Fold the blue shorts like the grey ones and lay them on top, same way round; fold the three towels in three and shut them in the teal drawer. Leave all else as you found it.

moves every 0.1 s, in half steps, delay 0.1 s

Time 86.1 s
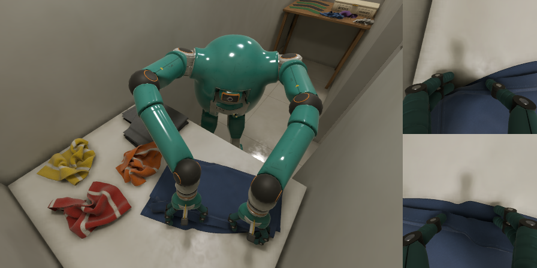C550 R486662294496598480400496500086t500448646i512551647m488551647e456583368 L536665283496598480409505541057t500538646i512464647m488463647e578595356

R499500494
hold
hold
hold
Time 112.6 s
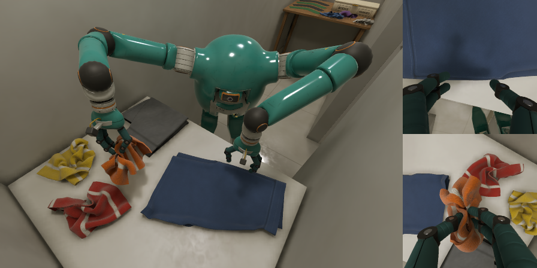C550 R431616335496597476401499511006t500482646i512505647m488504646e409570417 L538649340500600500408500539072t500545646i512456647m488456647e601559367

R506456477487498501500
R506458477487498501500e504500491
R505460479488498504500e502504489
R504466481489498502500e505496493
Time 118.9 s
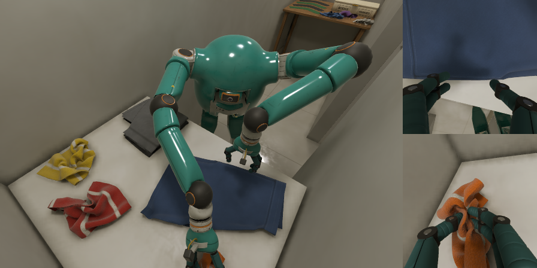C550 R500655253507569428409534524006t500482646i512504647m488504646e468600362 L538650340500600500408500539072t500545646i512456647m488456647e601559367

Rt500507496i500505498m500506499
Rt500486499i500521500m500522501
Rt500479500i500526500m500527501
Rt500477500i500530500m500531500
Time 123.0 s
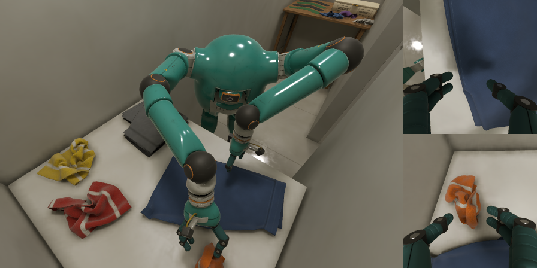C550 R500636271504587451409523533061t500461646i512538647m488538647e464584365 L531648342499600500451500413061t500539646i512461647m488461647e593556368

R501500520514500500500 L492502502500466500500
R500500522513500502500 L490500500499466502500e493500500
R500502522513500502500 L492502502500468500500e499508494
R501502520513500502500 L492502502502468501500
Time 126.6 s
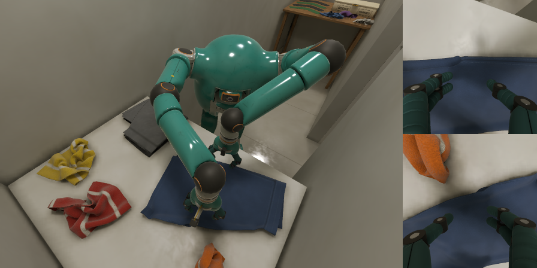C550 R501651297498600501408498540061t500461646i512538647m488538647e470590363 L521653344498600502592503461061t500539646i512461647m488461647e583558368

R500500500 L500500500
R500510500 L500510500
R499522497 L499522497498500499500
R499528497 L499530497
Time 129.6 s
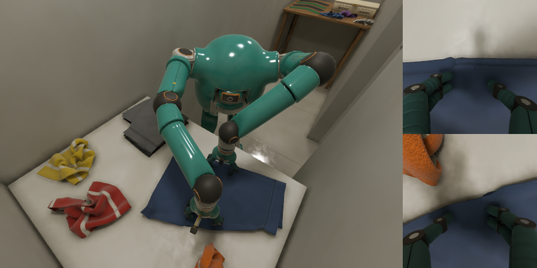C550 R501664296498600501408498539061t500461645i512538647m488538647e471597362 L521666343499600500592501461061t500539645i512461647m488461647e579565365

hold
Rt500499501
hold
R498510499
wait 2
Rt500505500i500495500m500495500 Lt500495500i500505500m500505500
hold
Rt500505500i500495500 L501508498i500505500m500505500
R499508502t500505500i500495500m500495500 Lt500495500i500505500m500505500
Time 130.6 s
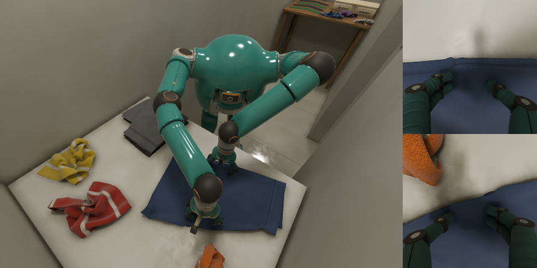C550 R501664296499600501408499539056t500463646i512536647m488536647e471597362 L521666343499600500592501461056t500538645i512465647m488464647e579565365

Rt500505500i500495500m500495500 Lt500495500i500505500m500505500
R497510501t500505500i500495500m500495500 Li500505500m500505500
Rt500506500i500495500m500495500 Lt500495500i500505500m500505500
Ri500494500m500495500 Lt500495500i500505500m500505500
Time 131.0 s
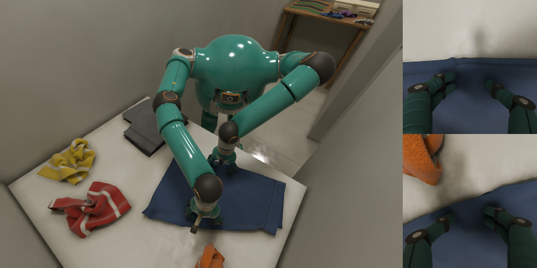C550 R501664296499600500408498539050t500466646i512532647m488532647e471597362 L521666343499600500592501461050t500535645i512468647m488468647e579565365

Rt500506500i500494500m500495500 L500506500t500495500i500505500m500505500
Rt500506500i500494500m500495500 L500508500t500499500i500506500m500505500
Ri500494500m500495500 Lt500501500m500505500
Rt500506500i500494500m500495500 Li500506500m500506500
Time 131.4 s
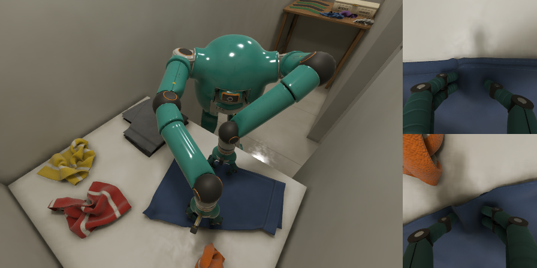C550 R501664296499600500408499539041t500469646i512526647m488528647e471597362 L521666343499600500592501461044t500534645i512473647m488472647e579565365

R498508499t500506500i500494500m500494500 Li500506500m500506500
R498510499t500506500i500494500m500494500 Li500506500m500506500
Rt500507499i500493499m500494499 Li500506500m500506500
Rt500507499i500493499m500494499 Li500506499m500506499
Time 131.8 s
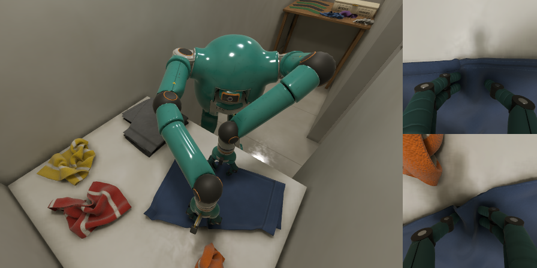C550 R501664296498600501408498539032t500474646i512521647m488523647e471597362 L521666343498600500592502461040t500535645i512478647m488477647e579565365

Ri500494500m500494500 Li500506499m500506499
Rt500506500i500494500 Li500506500m500506500
Ri500494500m500496500 Lm500505500
Rt500505500i500494500m500495500 Li500505500m500505500
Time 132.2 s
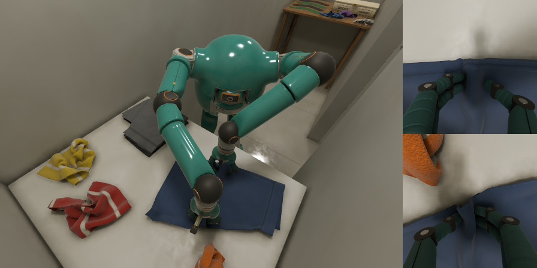C550 R501664296498600501408498539021t500479646i512515647m488518647e472597362 L521666343498600500592501461035t500535645i512483647m488483647e579565365

Rt500506500i500494500m500495500 Li500506500m500506500
Rt500506499i500493499m500495500 Li500506500m500506500
Rt500501499i500493499m500495500 Li500506500m500506500
Ri500493499m500495500 Li500506499m500506499
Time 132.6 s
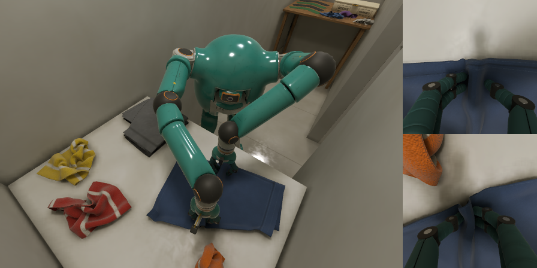C550 R501664296498600501408498539013t500482646i512510647m488514647e472597362 L521666343498600500592502461030t500535645i512488647m488488647e579565365

Ri500493499m500495500 Li500506499m500506499
R500508500i500493499m500495500 Li500506500m500506500
Rt500501500i500493499m500495500 Li500505500m500505500
R501510498t500501500m500494500 Li500505500m500505500
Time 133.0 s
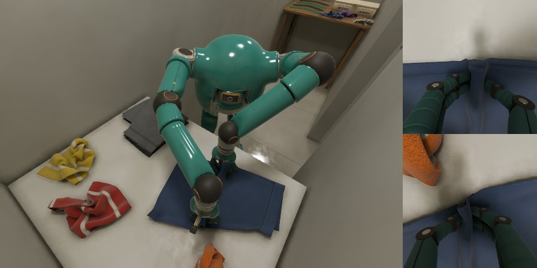C550 R501664296498600501408498539011t500480646i512506648m488509647e471597362 L521666343498600500592501461025t500535645i512493647m488493647e579565365

Ri500498499m500494500 Li500506499m500506499
Rm500494500 Lt500489498i500508496m500508496
Rt500508497i500493497m500494497 Lt500477494i500515492m500515492
R503510499t500519493i500484493m500487493 Lt500469489i500520488m500520488
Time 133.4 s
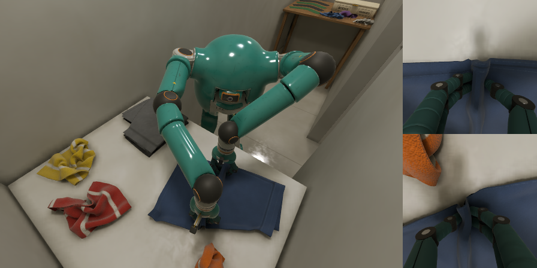C550 R501664296498600501408498539010t500479646i512505647m488506648e472597362 L521666343499600500592501461015t500531645i512500645m488499645e579565365

Rt500528487i500477488m500480489 Lt500474490i500517490m500517490
R500508500t500529485i500477487m500479488 L499506502t500477491i500516491m500516491
Rm500480489 L499508502
Rt500527486
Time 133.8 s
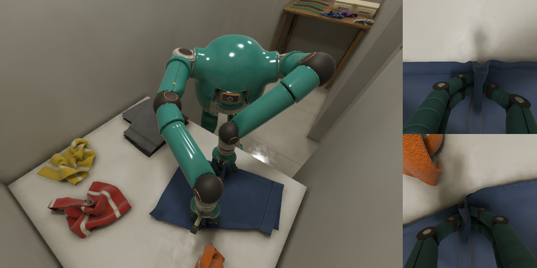C550 R501664296498600501408498539005t500482645i512503647m488504646e471597362 L521667343499600500592501461004t500525643i512504643m488504643e579565365

Li500516491m500516491
hold
R500510500 Lt500476491
Lm500516491
Li500516491
hold
hold
Li500516491
hold
hold
Lm500516490
hold
hold
hold
R500508500
hold
hold
R500510500
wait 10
R500496500500502500500 L502494501
R498482499 L502480501500502500500
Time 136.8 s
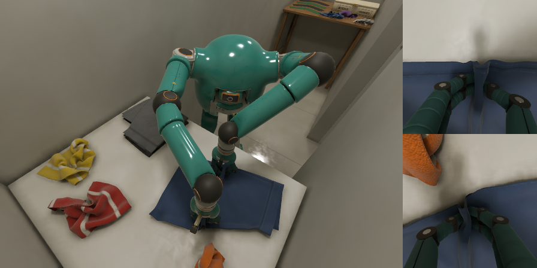C550 R501664296498600501408498539005t500482645i512503647m488504646e471597362 L521666343499600500592501461004t500525644i512504644m488504644e579565365

R498470499499502497500 L502470501500502500500
R500464500499504497500 L501464503500502500500t500475490i500517490
R500464500 L499462502501502498500
R500464500498502499500 L499462502501504498500
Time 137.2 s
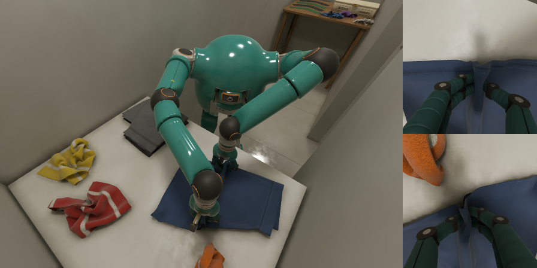C550 R501657296499600501409499541004t500482645i512503647m488504646e470593363 L521660343499600500591501459004t500525644i512504644m488504644e581561367

R500462500498504496500 L500462500499504497500
R498460499499504494500 L502460501498502496500
R499460497498502492500 L500458500496502492500
R501456496495502489500 L501456498495502489500
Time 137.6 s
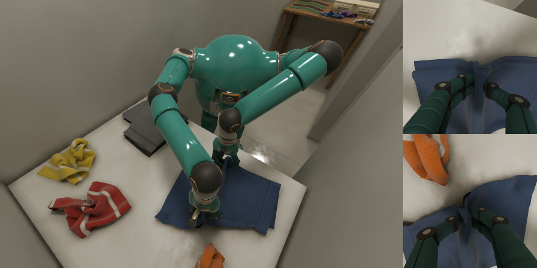C550 R501648296503600499410503543004t500482645i512503647m488504646e468589364 L521650343503600498590497457004t500525644i512504644m488504644e581557370

R501454496493504488500 L502454497495502487500e492486512
R501454496493504488500 L506452495495502487500e498492506
R500452493493504488500 L508454491493504488500e497490508
R501450491493504488500 L508454491493504488500e497490508
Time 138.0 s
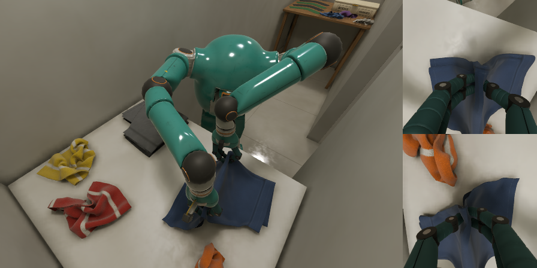C550 R501638295511599494411512545004t500482645i512503647m488504646e463584365 L522641341511599495589488456004t500525644i512504644m488504644e580554372

R502452489493504485500 L508454491495502487500e497496505
R502454489493502485500 L511454488493502485500e493492507
R502456489495502487500 L511458488493504485500e489488512
R502456489492504487500 L511460488493504485500e490494508
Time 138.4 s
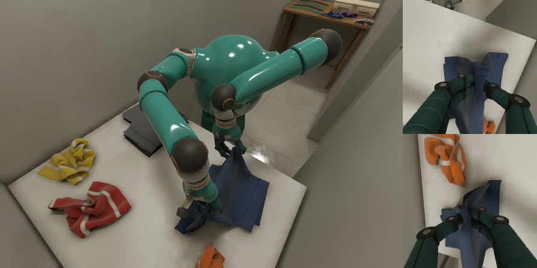C550 R502628293520597489414523545004t500482645i512503647m488504646e462581367 L525630339520597489586477454004t500525644i512505644m488505644e579552374

R501464488492506487500 L511466488492504487500e496502499
R501466488490508486500 L509466487490506486500m500516491e497504498
R502468489489508485500 L513468485490508486500e497504498
R502468489487510487500 L513472485489510485500e494496505
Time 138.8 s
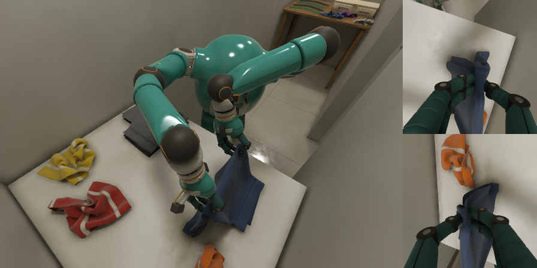C550 R503620290529594482419534547004t500482645i512503647m488504646e457579368 L527622335529594482581466453004t500525644i512505644m488505644e578552373

R501468488487510487500 L513470485487510487500e493488510
R501468488489510485500 L514470483487510487500
R501472488489510485500 L514472480487510487500
R501474488487510487500 L514474480487510487500
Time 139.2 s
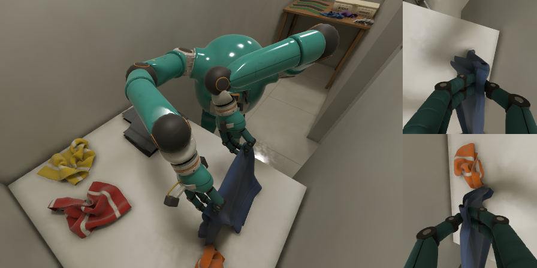C550 R504613288537588472427547550004t500482645i512503647m488504646e452577371 L530616331537589472573454450004t500526644i512505644m488505644e577550375

R501474488487510487500 L515474479487510487500
R503472488487510487500 L516474477487510487500
R503474488487510487500 L516476477487508487500
R503476488489510485500 L517478478487508487500e503498502
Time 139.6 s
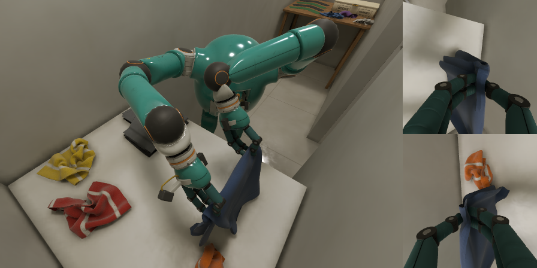C550 R504607285543581460436558550004t500482645i512503647m488504646e447577373 L534610326543582461564442449003t500526644i512505644m488505644e577548377

R502480487489510485500 L517478475487510487500e509504494
R501480488489510488500 L517480475489510488500e508502496
R503480488489508488500 L517482475489508488500i500515491
R503484488489508488500 L517484475487508487500
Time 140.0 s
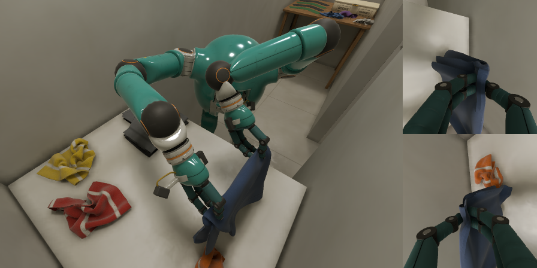C550 R505602282547573451446568550004t500482645i512503646m488504646e444577374 L537605320547574451554432450003t500526644i512506644m488505644e578548377

R502486487489510488500 L517486475489510488500
R502486487489508488500 L517486475491510489500
R503488488489508488500 L518488474491508489500
R501488488491508489500 L518490474490508490500e512504493
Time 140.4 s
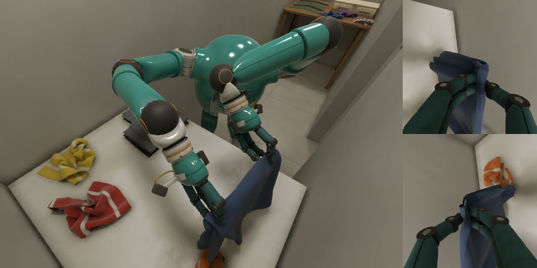C550 R506599279550564442456576547004t500482645i512503646m488504646e441578376 L541602314550565443544424452003t500526644i512506644m488506644e580547377

R501490488491508489500 L517492475490508490500e517510485
R503492488491508489500 L519492476490506490500e513508487
R502494489491506492500 L516494477491506489500
R501496491493506493500 L515496479492506490500
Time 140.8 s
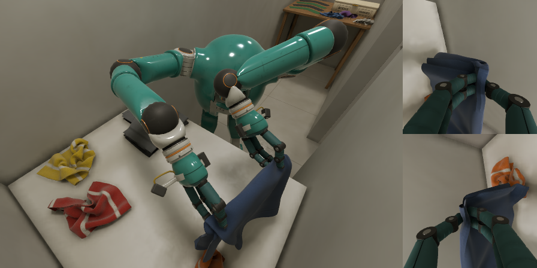C550 R506597276551557435465582544004t500482645i512503646m488504646e440579376 L545600308551557435536418456003t500526644i512506644m488506644e583549375

R499496494495504494500 L508498488
hold
L502500501498500499500
hold
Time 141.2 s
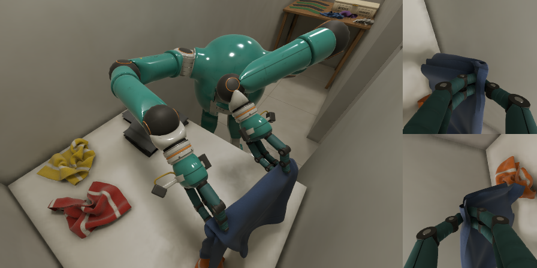C550 R506596275551553432468585542004t500482645i512502646m488504646e439579376 L547600306551554433532416457003t500526644i512506644m488506644e583549375

hold
hold
hold
hold
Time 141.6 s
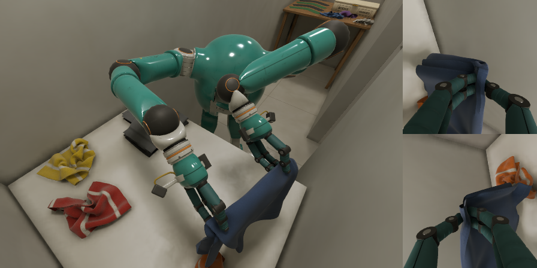C550 R506596275551553432468585542004t500482645i512502646m488504646e439579376 L547600306551553433532415457003t500526644i512506644m488506644e583549375

hold
hold
hold
hold
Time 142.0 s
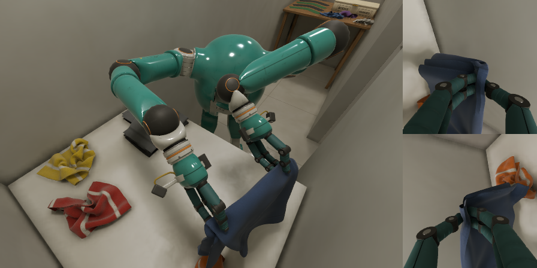C550 R506596275551553432468585542004t500482645i512502646m488504646e439579376 L547600306551553433532415457003t500526644i512506644m488506644e583549375

hold
hold
hold
hold
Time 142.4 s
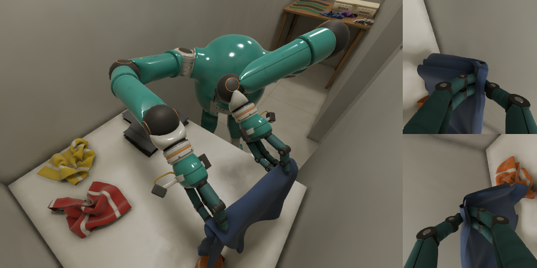C550 R506596275551553432468585542004t500482645i512502646m488504646e439579376 L547600306551553433532415457003t500526644i512506644m488506644e583549375

hold
hold
hold
hold
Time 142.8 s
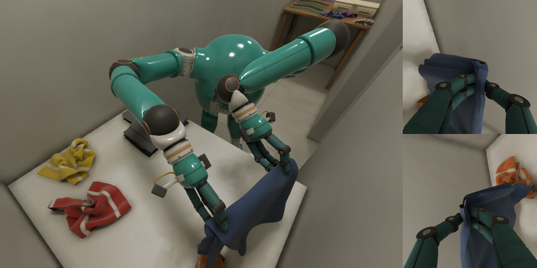C550 R506596275551553432468585542004t500482645i512502646m488504646e439579376 L547600306551553433532415457003t500526644i512506644m488506644e583549375

hold
hold
hold
hold
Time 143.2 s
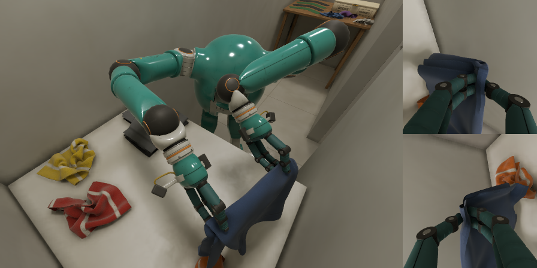C550 R506596275551553432468585542004t500482645i512502646m488504646e439579376 L547600306551553433532415457003t500526644i512506644m488506644e583549375

hold
hold
hold
hold
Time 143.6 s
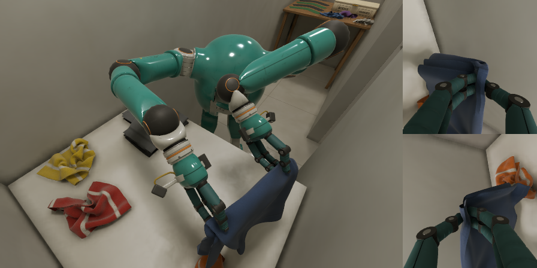C550 R506596275551553432468585542004t500482645i512502646m488504646e439579376 L547600306551553433532415457003t500526644i512506644m488506644e583549375

hold
hold
hold
hold
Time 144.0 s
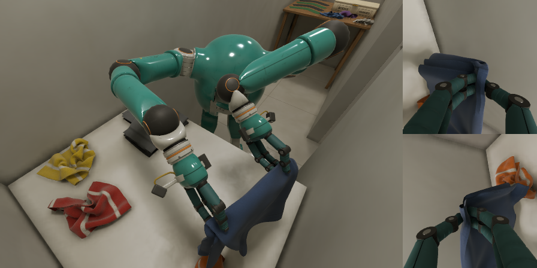C550 R506596275551553432468585542004t500482645i512502646m488504646e439579376 L547600306551553433532415457003t500526644i512506644m488506644e583549375

hold
hold
hold
hold
